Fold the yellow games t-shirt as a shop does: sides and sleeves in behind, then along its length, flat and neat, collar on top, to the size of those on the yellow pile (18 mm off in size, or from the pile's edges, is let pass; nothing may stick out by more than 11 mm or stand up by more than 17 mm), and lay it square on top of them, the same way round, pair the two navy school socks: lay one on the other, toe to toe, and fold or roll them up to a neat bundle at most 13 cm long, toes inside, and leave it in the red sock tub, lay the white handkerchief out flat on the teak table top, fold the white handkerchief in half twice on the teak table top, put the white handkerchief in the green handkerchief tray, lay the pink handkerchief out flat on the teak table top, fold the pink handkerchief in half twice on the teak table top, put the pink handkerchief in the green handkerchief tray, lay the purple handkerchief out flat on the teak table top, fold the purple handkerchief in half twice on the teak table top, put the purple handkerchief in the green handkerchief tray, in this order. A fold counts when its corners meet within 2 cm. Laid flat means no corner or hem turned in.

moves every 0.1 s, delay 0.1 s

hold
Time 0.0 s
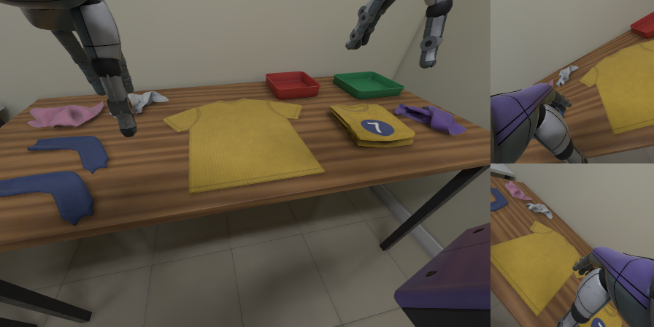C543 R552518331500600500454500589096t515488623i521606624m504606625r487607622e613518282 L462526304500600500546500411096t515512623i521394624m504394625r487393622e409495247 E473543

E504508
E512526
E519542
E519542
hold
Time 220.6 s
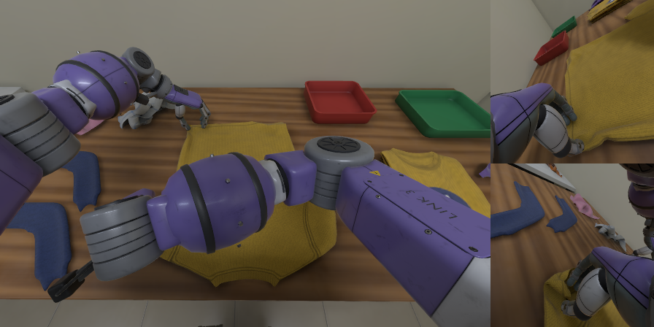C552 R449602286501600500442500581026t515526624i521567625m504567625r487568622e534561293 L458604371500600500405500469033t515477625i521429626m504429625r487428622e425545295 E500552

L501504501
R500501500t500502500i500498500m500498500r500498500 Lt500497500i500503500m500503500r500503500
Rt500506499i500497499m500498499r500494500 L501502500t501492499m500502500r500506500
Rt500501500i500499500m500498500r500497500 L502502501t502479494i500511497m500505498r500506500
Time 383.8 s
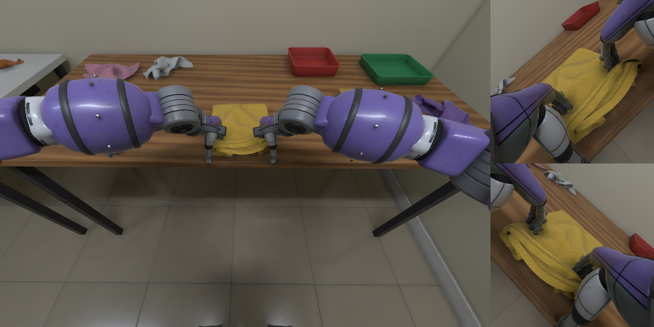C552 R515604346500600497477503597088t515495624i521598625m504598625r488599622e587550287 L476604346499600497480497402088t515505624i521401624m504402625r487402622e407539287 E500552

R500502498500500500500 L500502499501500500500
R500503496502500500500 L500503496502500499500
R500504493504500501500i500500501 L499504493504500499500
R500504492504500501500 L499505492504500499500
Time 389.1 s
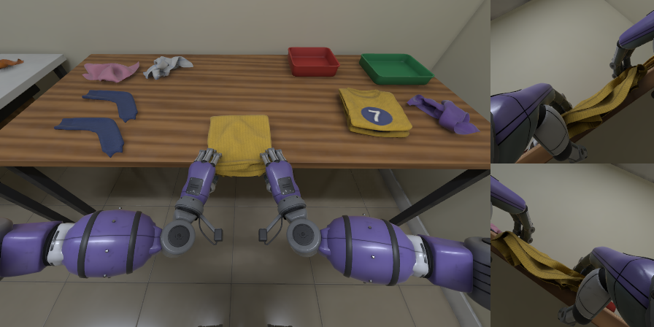C552 R514611333482559579486419557049t515516624i521580625m504580625r488578622e595579259 L478611333516559579488581442052t515487625i521419625m504419626r487422622e400571264 E500552

R499498501t500504500i500495500m500495500r500496500 L500498500t500496500i500505500m500506500r500505500
R499498501t500504500i500495500m500495500 L500498501t500496500i500505500m500506500
R500498500t500504500i500495500m500494500r500496500 Lt500495500i500505500m500506500r500505500e500497504
R500498500t500504500i500495500m500495500 L501499500t500495500i500506500m500506500
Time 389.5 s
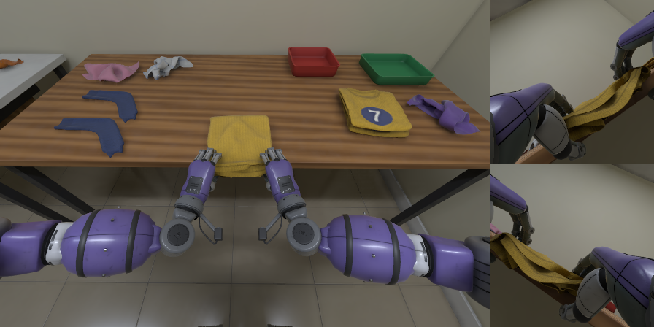C552 R514610333482559579486419557039t515520624i521575625m504575626r488573622e595578259 L478610333516559579488581442043t515482625i521424626m504425626r487427622e400571264 E500552

R500498500t500504500i500495500m500494500r500495500 L501498500t500495500i500506500m500506500r500504500
R499498500t500504500i500495500 L500498500t500495500i500506500m500506499
Rt500511497i500493498m500495498r500495500 L500498500t500494500i500507500m500507499r500504499
R500499500t500501500i500497500m500496499r500498500 Lt500494499i500505499m500504499r500505499
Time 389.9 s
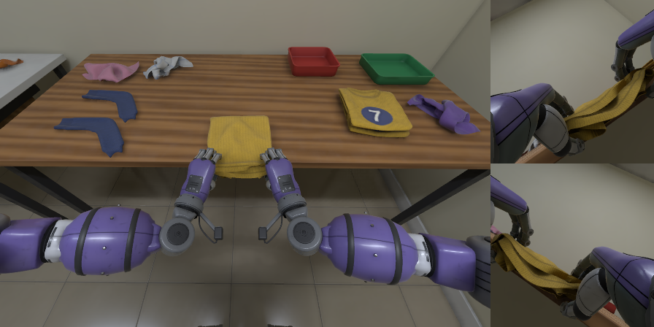C552 R513609333482559579486419557030t515525624i521570626m504570626r488568622e595578260 L478609333516559579488581442032t515476625i521429626m504430626r487431622e400569266 E500552

R500498500t500502500i500495500m500494499r500496500 L500499500t502477493i499514496m500509497r500507500
R500498500i500497500m500496500 L500498500t504463484i499523492m500514495r500506500
R499498500t500502501i500495500m500495500r500496500 Lt505462479i499525490m500515494
R499498500t500503500i500495500m500495500 L500500500t504472484i499523491r500503500
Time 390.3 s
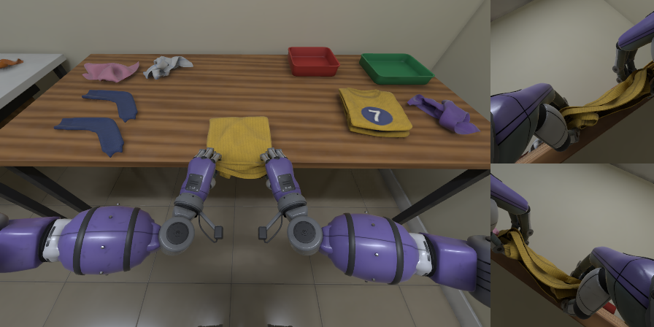C552 R513608333482559579486419557022t515529624i521566625m504565625r488564622e595578260 L478607333517559579488581443005t517457620i520437624m504436624r487438622e400569266 E500552

R499498501t500504500m500495500r500495500 L500501500m501512496
R500498501t500505500i500494500m500494500r500495500 L500501499t504474485i501524490m501513495r500503500
R500499500i500494500m500494500r500495500e500497503 L499501499t505473484i503525490m501514495r500503500
Rt499504500i500494499m500494499r500495500 L499501499i502526490r500504500
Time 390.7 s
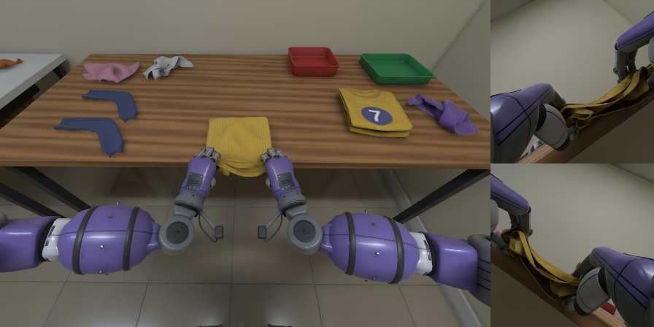C552 R513607333482559579486419557013t516533624i521561626m504560626r488559622e595578260 L479607333517558579488581443003t516455620i520437625m504437624r487440622e400569266 E500552

R500500499t499505500i500493499m500493499r500495500 Lt503472484m501514495
Rt500505500i500493499m500493499r500495500 Lt503471483i496526489m501515494
Rt500506500m501492499r500495500 Li498527488r500503499
Rt500508499i500497499m501497498r500495500 Lt503470482m501516494
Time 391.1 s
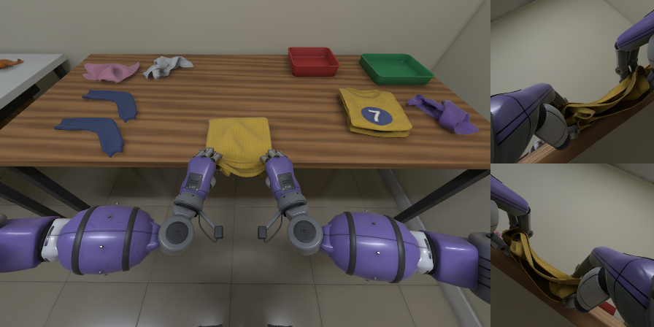C552 R513607333482559579486419557008t515534625i521557627m503557627r488553622e595577261 L479607333517558579488581443003t518456620i523437625m504438625r487442622e400569266 E500552

Rt502520493i499487495m501491495r500495500 Lr501503499
Rt504536483i498476490m501485493
Rt506546472i497468485m501481491 Li496528488m500516493r500503499
hold
